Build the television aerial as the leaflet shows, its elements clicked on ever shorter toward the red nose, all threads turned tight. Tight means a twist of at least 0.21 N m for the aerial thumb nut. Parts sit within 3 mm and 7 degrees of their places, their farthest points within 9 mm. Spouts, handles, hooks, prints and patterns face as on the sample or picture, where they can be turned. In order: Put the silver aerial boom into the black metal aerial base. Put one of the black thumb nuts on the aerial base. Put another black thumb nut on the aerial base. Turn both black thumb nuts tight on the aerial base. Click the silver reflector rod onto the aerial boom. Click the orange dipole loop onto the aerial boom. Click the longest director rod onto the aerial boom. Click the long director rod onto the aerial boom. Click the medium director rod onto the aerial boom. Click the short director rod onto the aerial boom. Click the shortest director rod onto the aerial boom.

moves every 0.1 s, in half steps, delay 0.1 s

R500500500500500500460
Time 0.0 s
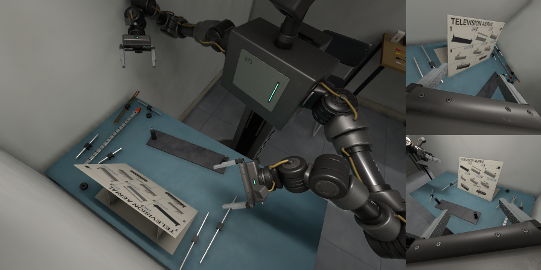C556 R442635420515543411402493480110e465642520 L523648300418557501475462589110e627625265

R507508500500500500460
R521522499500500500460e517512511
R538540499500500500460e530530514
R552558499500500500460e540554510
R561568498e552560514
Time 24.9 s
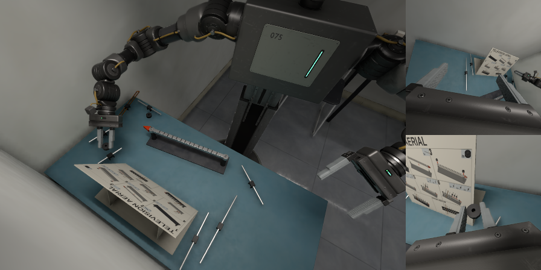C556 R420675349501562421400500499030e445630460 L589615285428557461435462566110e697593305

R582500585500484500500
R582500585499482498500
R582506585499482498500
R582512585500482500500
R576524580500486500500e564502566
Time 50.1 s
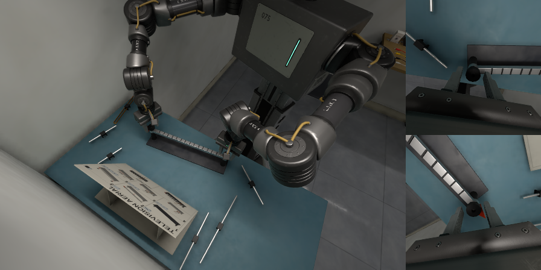C556 R452693384500600500426500432046e449594437 L540693351500600500412500547046e557597300

L500500500500400500500e503506498
L502500499500400500500
L500500500500400500500
R500500500 L501500502502400499500e497494502
L500500500500406500500e492484503
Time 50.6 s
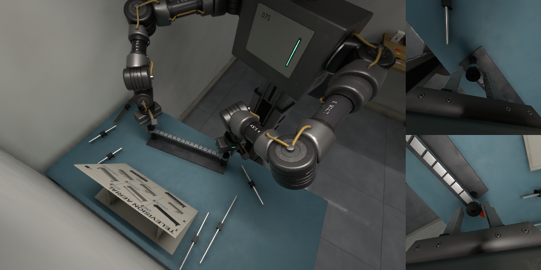C556 R452693384500600500426500432046e449594437 L540693351500600500411500455046e558599299

L500498500500438500500
L500500500500474500500
hold
hold
hold
R500500500500500500460 L500500500500500500460
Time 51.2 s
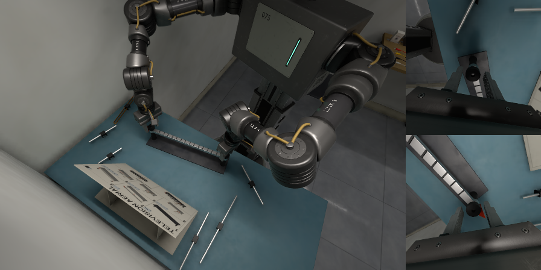C556 R452693384500600500426500432046e449594437 L540693351500600500427500432046e557598299

R500500500500500500460 L501500502500500500460
R500500500500500500460 L501500502500500500460
R500500500500500500460 L500498500500500500470
hold
hold
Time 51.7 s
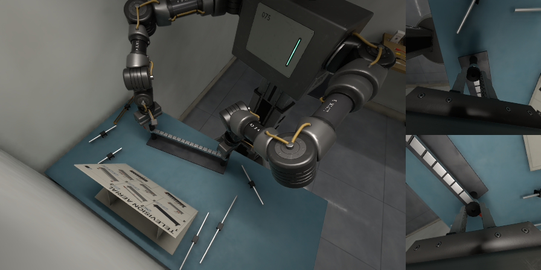C556 R452693384500600500426500432029e449594437 L540693351500600500427500432028e557598299

R500500500500524500500 L500498500500524500500
R500500500500566500500 L500498500500562500500
R500500500500598500500 L500498500500592500500e492486505
R500500500500610500500 L500498500500604500500
R500500500500614500500 L500500500500606500500
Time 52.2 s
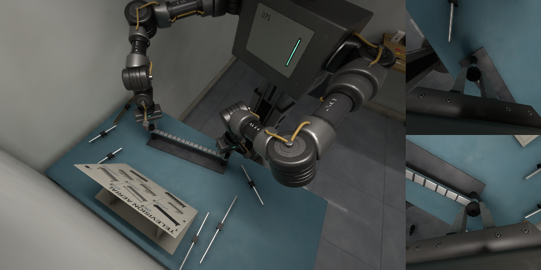C556 R452693384500600500401500483029e449598438 L540693351500600500402500480028e556596300

R500500500500614500500 L500500500500606500500
R500500500500616500500e499504503 L500500500500608500500e492484505
R500500500500616500500 L500500500500608500500
R500500500500614500500e499494498 L500500500500606500500
R500500500500614500500 L500500500500606500500
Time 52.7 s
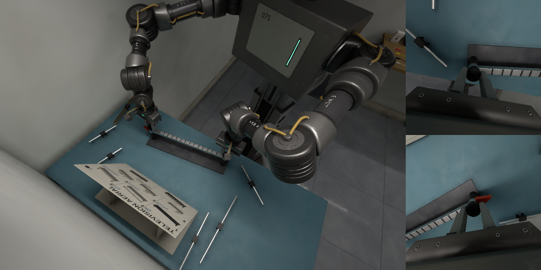C556 R452693384500600500425500567029e449600439 L540693351500600500419500559028e555593301

R500500500500614500500e500500500 L500500500500608500500
R500500500500614500500e500498500 L500500500500606500500
R500500500500614500500e500496500 L500500500500606500500
R501500502500614500500e499496498 L499500498500606500500
R501500502500614500500 L499500498500606500500
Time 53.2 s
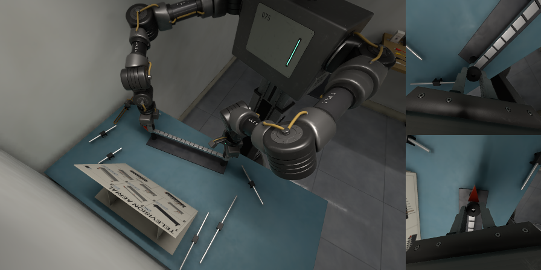C556 R452693384500600500514500599029e449600439 L540693351500600500498500600028e553590302

R501500502500616500500e500500500 L499500498500606500500e491482504
R501500502500616500500 L499500498500608500500
R501500502500614500500e500498500 L499500498500606500500
R501500502500614500500 L499500498500606500500e498496501
R501500502500614500500e499494498 L499500498500608500500e505508497
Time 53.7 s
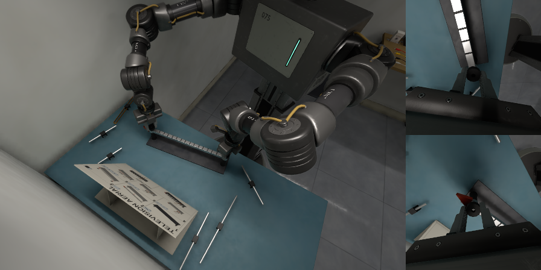C556 R452693384500600500594500533029e449601440 L540693351500600500584500555028e551587304

R501500502500614500500 L497500499500606500500
R503500501500614500500e500498500 L497500499500606500500
R503500501500614500500e500498500 L497500499500606500500
R503500501500612500500 L497500499500606500500
R503500501500614500500 L497500499500606500500
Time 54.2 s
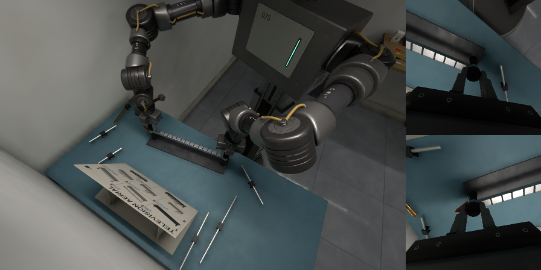C556 R452693384500600500585500448029e449600440 L540693351500600500597500475028e551586304

R503500501500616500500e502516503 L497500499500606500500
R503500501500592500500 L497500499500584500500
R503500501500548500500 L497500499500546500500
hold
hold
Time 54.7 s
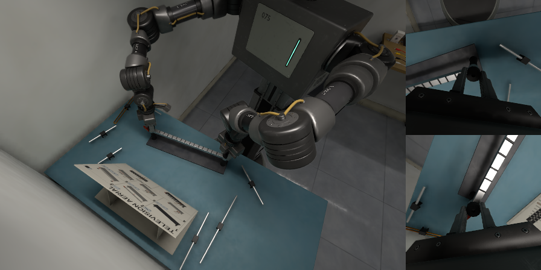C556 R452693384500600500530500405029e449604441 L540694351500600500561500421028e550584305

hold
L500500500500500500500
hold
hold
hold
L500500500500500500500
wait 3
R501500502502500499511 L500500500500500500511
hold
hold
R502500499500498500500
R501500497500488500500 L500500500500488500500
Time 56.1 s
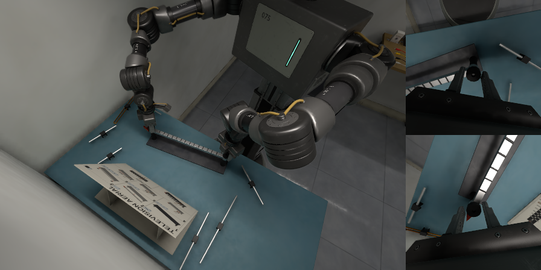C556 R452693384500600500530500404040e449604441 L540694351500600500560500420039e550584305

R500500500500454500500 L500500500500448500500
R500498500500418500500 L500500500500408500500
R500498500500396500500 L501500502500386500500
R499498498500392500500e498476489 L503500501500382500500e507512493
R499500498500392500500 L502500499500380500500
